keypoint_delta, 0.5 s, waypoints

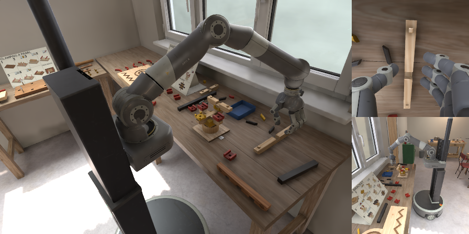R 455 670 786, 1 100 -4, 53 -4 -85, 48, tips 0 -37 176, 30 34 178, 0 35 178, -30 34 178. Base. Camera 754, -7 58 81, 99 11 0

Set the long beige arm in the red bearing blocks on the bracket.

R499505500505499495499499505t500504500i500496500m500495499r500496500 B500500500
